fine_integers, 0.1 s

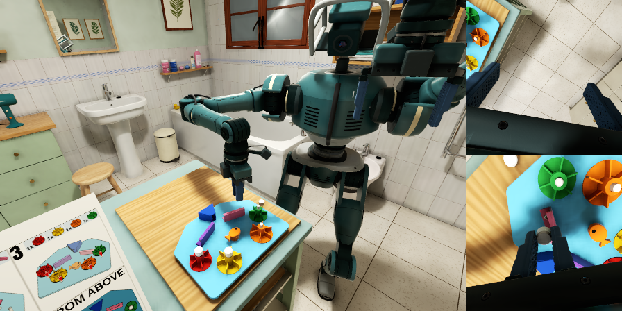R 413 -219 107, 0 -1 -100, 71 70 -1, 19. L 402 108 384, 0 0 -100, 0 100 0, 110. Base. Camera 885 11 527, -78 -40 -48, -43 90 -5
41286,-21938,10665,12094,28965,-112,1890,40232,10844,38355,-18,31408,0,11000,0,0,0

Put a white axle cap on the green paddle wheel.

40161,-17390,10088,11545,29187,-110,0,40247,10850,38319,-25,31406,-11,11000,1,0,-1
